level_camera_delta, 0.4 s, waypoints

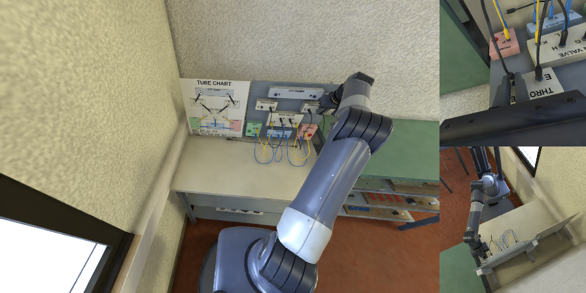R 525 455 642, 4 88 47, -100 0 9, 11. Camera 1486, 0 75 66, 100 0 0

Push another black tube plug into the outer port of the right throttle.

R500500503500500500489
